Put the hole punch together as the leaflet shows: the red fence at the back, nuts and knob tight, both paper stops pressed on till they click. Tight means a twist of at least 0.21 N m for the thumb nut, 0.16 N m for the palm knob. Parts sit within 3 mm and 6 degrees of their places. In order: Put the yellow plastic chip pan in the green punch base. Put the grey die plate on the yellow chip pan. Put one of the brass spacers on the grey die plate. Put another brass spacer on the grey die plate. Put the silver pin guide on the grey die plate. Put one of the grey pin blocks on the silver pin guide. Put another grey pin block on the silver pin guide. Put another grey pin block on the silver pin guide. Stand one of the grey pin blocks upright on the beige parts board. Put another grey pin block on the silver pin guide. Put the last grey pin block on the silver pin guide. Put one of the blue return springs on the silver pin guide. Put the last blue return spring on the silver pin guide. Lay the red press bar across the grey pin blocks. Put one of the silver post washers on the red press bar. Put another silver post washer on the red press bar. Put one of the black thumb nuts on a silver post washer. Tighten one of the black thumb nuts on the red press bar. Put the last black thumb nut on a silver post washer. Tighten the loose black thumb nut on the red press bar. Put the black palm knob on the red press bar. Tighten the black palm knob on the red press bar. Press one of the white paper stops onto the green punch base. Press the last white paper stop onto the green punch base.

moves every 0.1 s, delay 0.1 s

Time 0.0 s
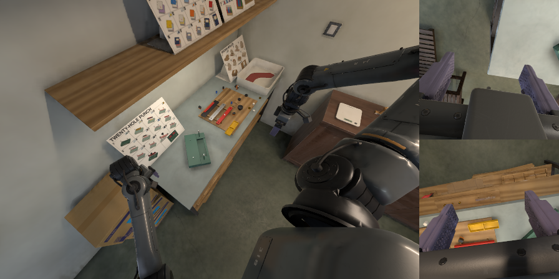C557 R590652365500600500442500419094e619533316 L429671297500600500558500581094e463637217

hold
B499499501
B497495504
B494490509
B491484514
B488479518
B485474522
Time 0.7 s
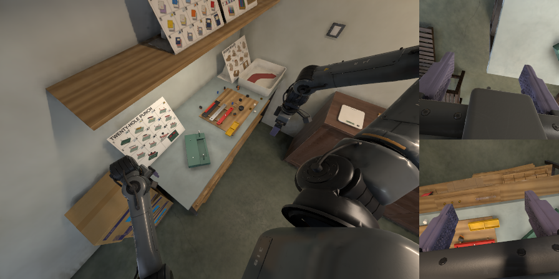C557 R590652365500600500442500419094e620533318 L429671297500600500558500581094e465637217

B483469526
B481465529
B479461533
B476456537
B474453540
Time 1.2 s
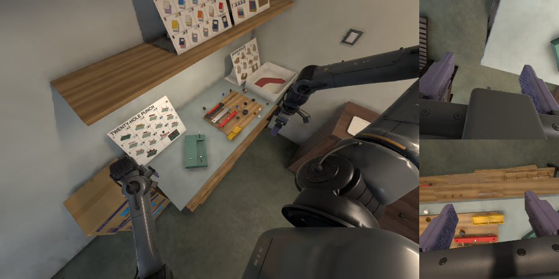C557 R590652365500600500442500419094e621533319 L429671297500600500558500581094e466637217

B473450543
B471446545
B470443547
B469441550
B468439551
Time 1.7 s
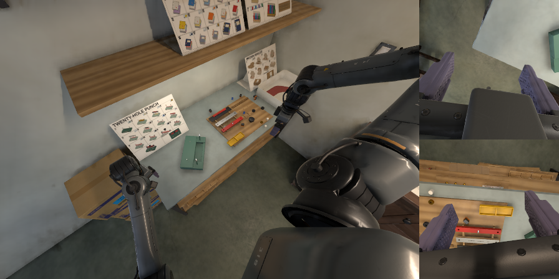C557 R590652365500600500442500419094e621533320 L429671297500600500558500581094e466637217

B467438552
B466437553
B466436554
B466435554
B467436554
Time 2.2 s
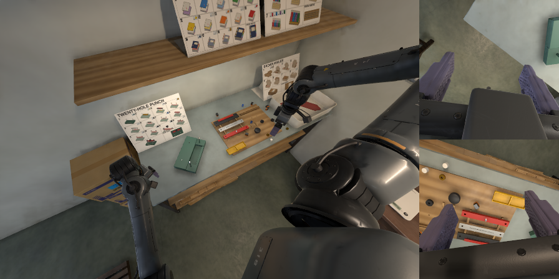C557 R590652365500600500442500419094e621533320 L429671297500600500558500581094e467637217

B467436554
B467437553
B468440551
B469442549
B470444547
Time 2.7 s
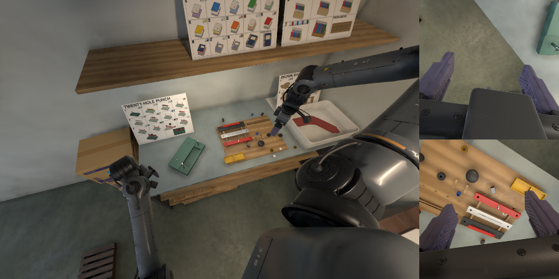C557 R590652365500600500442500419094e621533319 L429671297500600500558500581094e466637217

B471447545
B473450542
B475453539
B477457536
B479461533
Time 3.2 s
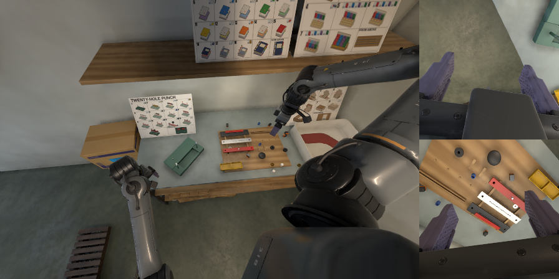C557 R590652365500600500442500419094e620533319 L429671297500600500558500581094e465637217

B481466529
B483470526
B486475521
B489480517
B491485513
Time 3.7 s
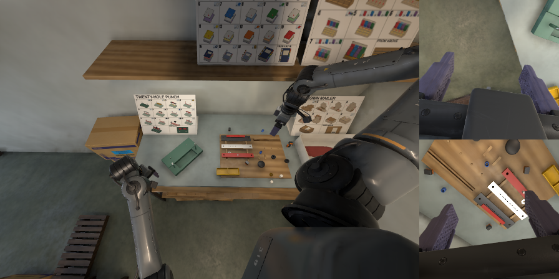C557 R590652365500600500442500419094e620533317 L429671297500600500558500581094e464637217

B494491509
B497496504
hold
hold
hold
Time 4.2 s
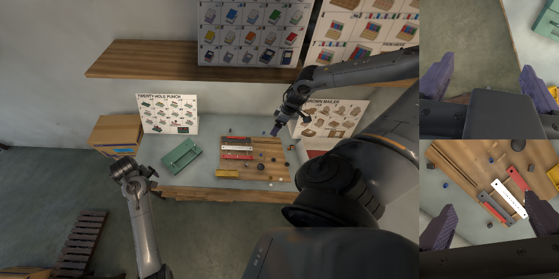C557 R590652365500600500442500419094e619533316 L429671297500600500558500581094e463637217

hold
R500503500 L500503500
R500509500e500509500 L500509500e500509500
R500517500e500517500 L500517500e500518500
R500523499e500522501 L500523499e500522500
R500525500e500523502 L500525500e501521499
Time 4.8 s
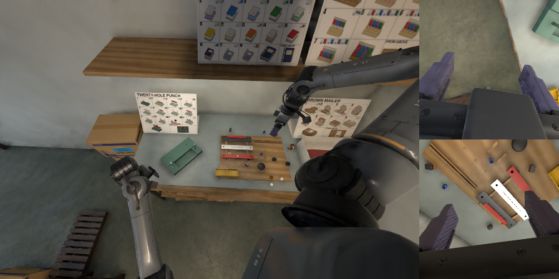C557 R590653365500600500442500419094e619535317 L429671297500600500558500581094e463638217

R500523500e500522501 L500523500e501521500
R500520500e500520500 L500520500e500521500
R500520500e500520500 L500521500e500521500
R501520500e500520500 L500521500e500520500
R501520500e500520500 L500519500e500520500
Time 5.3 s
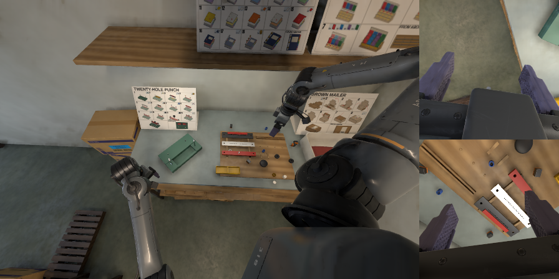C557 R590654365500600500442500419094e619535317 L429673297500600500558500581094e464638216

R500515500e500518498 L500515500e499519501
R500508500e500511497 L500508500e498514501
hold
hold
R499500500
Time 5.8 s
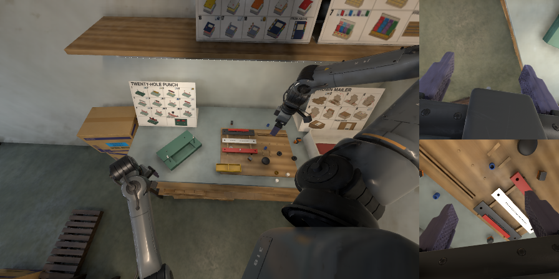C557 R590652365500600500442500419094e619533316 L429670297500600500558500581094e463637217

hold
hold
L493500496500498500500
L483500490500496500500
L468500481500493500500
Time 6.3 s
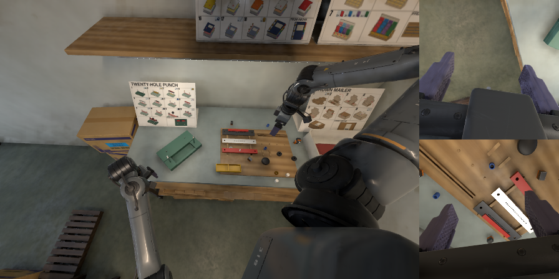C557 R590652365500600500442500419094e619533316 L425671295500600500556500583094e462637216

L456500474500490500500
L450500468500488500500
L450500465500487500500
L451500462500487500500
L452500459500487500500
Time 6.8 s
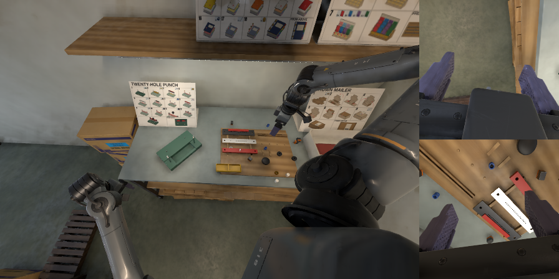C557 R590652365500600500442500419094e619533316 L399671277501600500536499593094e452637208

L454500457500487501500
L456501455499488501500
L460501453499488500500
L462500452500487500500
L468500456500489500500
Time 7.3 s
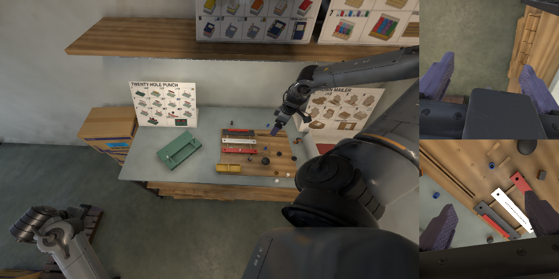C557 R590652365500600500442500419094e619533316 L375671253500600500512500599094e443637198

L474500462500491500500
L482500473500493501500
L488501482499495501500
L494501490
hold
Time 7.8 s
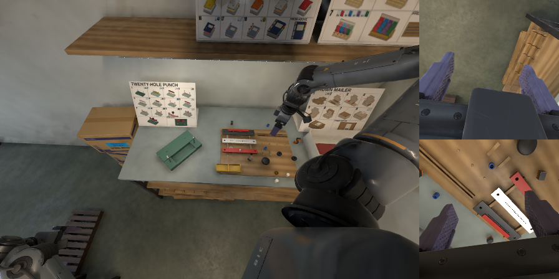C557 R590652365500600500442500419094e619533316 L366671239500600500501500600094e440637193

L500500500500500500500
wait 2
R500501499
R498504497499498500500
R494509493498495501500e504510503
R489515488497492502500e507517504
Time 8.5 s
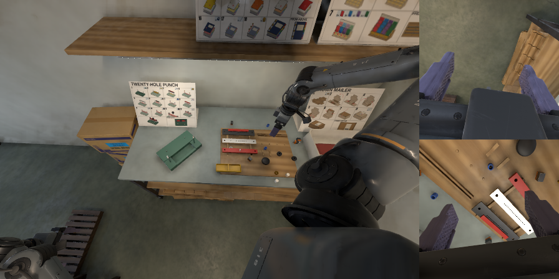C557 R588654363499600498445498417094e620535317 L366671239500600500501500600094e440637193

R484520484497488503500e507521506
R479523480496484504500e506524508
R473525476496481504500e505529510
R468525473496478504500e503534512
R463524472496474505500e499536515
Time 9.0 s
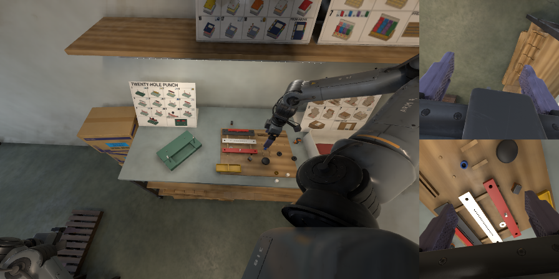C557 R576667351494599490474489404094e623549322 L366671239500600500501500600094e440637193

R459522471496470506500e495537517
R457519471497467506500e490536519
R455515472499465505500e484533522
R456510474501463505500e481531522
R458506477502462505500e476525522
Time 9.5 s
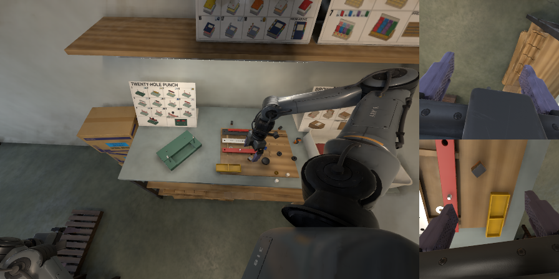C557 R552676336493598482538486409094e617568333 L366671239500600500501500600094e440637193

R461502480503462505500e473520521 Le500500500
R466499484505463504500
R469495490506464503500
R474494493506466502500
R478493496507469502500e474501514 L500500500e500499500
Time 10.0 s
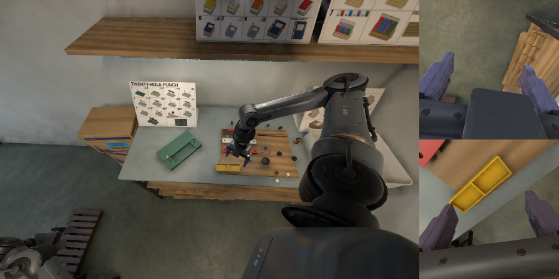C557 R533675329498599488589497455094e601576343 L366671239500600500501500600094e440637193

R482493498507473501500e476496512 Le502500501
R484491501507475500500e476496511
R489493502506481500500e482495508
R493496502504487500500e489497504
R497497501502493500500e493498502
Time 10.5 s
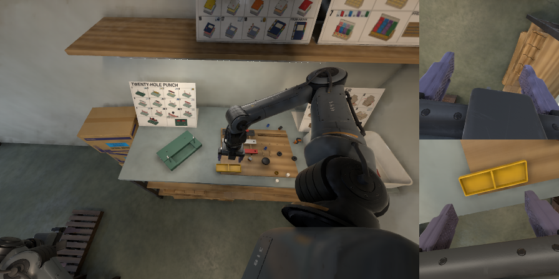C557 R526671329500600499600500494094e591574348 L366671239500600500501500600094e440637193

R499499500501497500500
hold
hold
R500510500500501500460
R500520500500501499460
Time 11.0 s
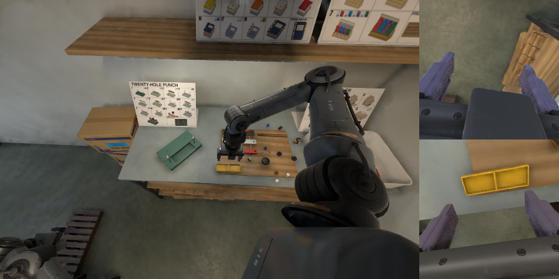C557 R526673329500600500600500496094e590574349 L366671239500600500501500600094e440637193

R500527499500500499460
R500529499500500500500
R501523500500500500460
R500515500500500500460
R499507500500500501465
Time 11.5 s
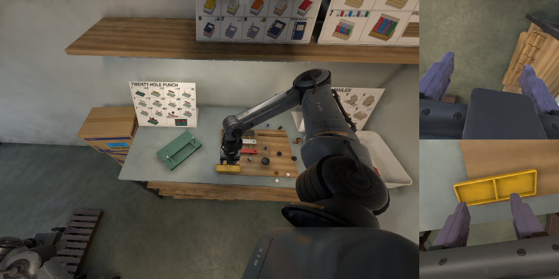C557 R526686329501600500600499496042e584578350 L366671239500600500501500600094e440637193

R500502500
hold
R500500500
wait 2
R503507499
R506515498500501500500
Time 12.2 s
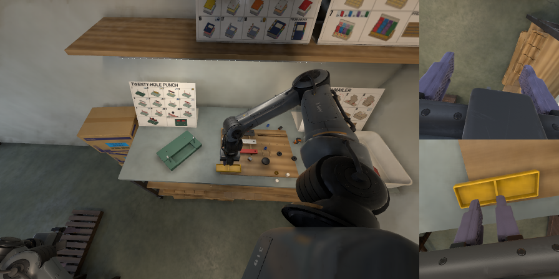C557 R526686329500600500600500496022e585578350 L366671239500600500501500600094e440637193

R508523498
R507526498
R504524499
R501520500
R500514500
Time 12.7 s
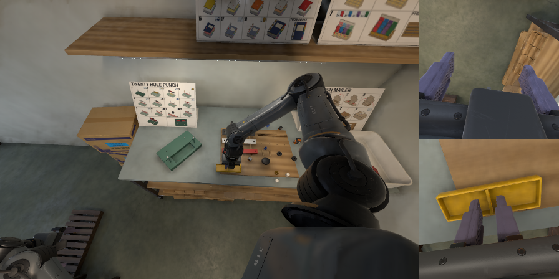C557 R529699328500600500600500495022e582583350 L366671239500600500501500600094e440637193

R500509500
R500505500 L500500500
hold
hold
R500499500500500500478
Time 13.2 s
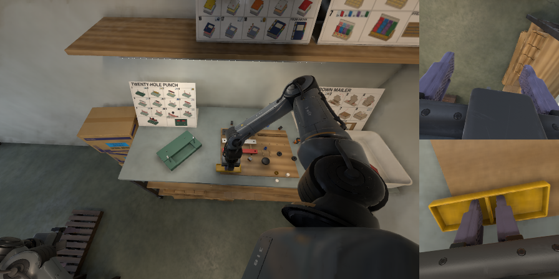C557 R529703328500600500600500495022e581584350 L366671239500600500501500600094e440637193

hold
hold
hold
hold
hold
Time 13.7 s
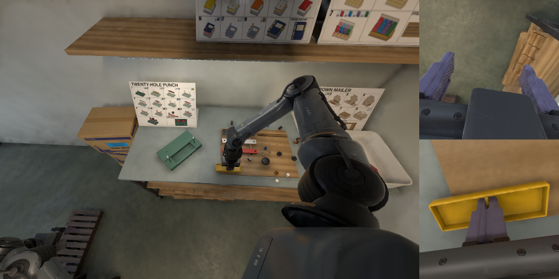C557 R529702328500600500600500495003e581584350 L366671239500600500501500600094e440637193

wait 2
R500488500
R498474500
R490463504500497500500
R478459508500493500500e495485503
R462464515500487500500e476486507
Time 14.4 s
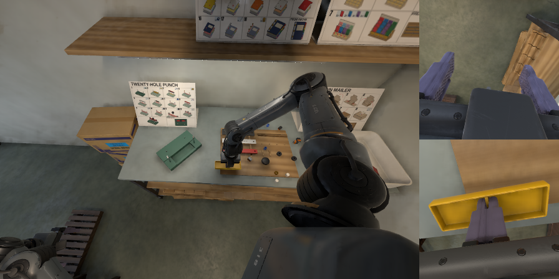C557 R524688330500600500600500500003e583578350 L366671239500600500501500600094e440637193

R449472520500483499500e457490509
R443477521500481499500e450490508
R441479521500480500500e449488505
R441482522500480500500
R440486523500480500500
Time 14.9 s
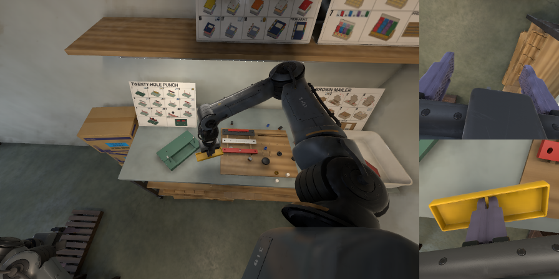C557 R494675341501600500594499535003e558572354 L366671239500600500501500600094e440637193

R440491522500480501500
R442496521501481501500
R449499519501483501500
R457500516501485500500
R470501512500489500500
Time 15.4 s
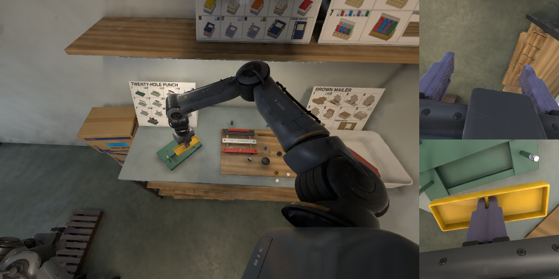C557 R465672353501600500576499565003e531572349 L366671239500600500501500600094e440637193

R481501507500494501500e482498493
R492501504
R498500502501499500500
hold
hold
